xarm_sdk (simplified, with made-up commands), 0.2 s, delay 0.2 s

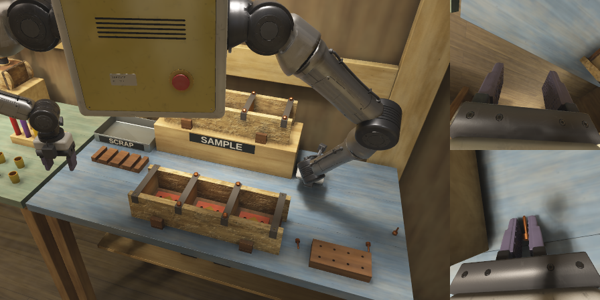R 287 -483 22, 66 -24 -71, -34 -94 0, 13. L 130 344 190, 0 0 -100, 0 -100 0, 61. Base. Camera -714 -141 888, 80 -2 -60, 0 -100 2
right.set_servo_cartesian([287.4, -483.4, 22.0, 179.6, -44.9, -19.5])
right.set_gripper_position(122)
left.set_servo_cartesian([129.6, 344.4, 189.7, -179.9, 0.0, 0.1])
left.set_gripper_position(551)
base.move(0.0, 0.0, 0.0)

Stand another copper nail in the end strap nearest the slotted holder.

right.set_servo_cartesian([287.2, -483.0, 60.6, 179.5, -44.8, -19.4])
right.set_gripper_position(0)
left.set_servo_cartesian([129.6, 344.5, 189.8, -179.9, 0.0, 0.1])
